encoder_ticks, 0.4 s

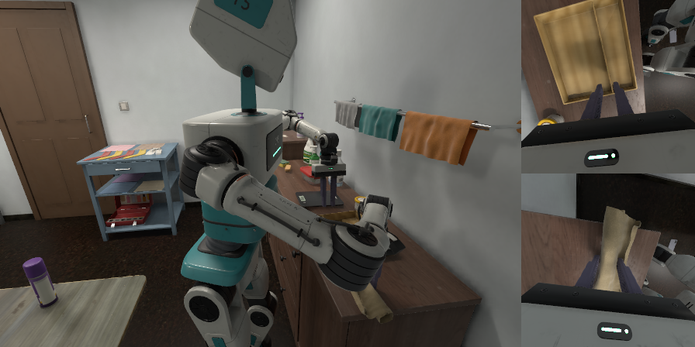R joints 71 17 -94 91 -108 82 -36, 424 -30 16, 0 -1 -100, -92 -39 1, 43. L joints 73 87 -85 137 -97 72 -17, 305 293 112, 7 -16 -98, -92 -39 0, 26. Torso joints 397. Base. Camera 291 -664 588, -26 90 -35, 96 27 -2
2861,2239,984,3087,819,2983,1634,43,2876,3040,1075,3606,946,2873,1851,26,397,0,0,2048

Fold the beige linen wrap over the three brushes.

2861,2239,984,3087,819,2983,1635,38,2876,3041,1075,3606,946,2873,1851,26,397,0,0,2048
